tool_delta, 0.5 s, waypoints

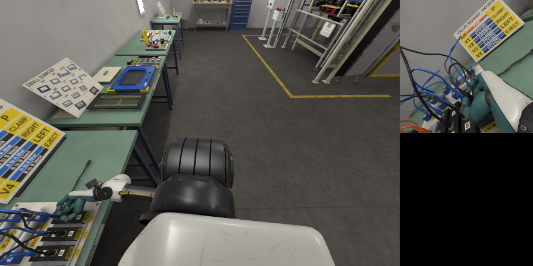R -514 584 87, -47 21 -85, -87 0 49, 1, tips 18 35 106, 19 57 107, 7 45 63, -10 43 55, -22 42 50. Base. Head -85 49. Camera 680, 0 75 66, 100 0 0

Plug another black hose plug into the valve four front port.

R486500503500500500499t503520488i504481488m500499500r500500500l500500500 B500500500
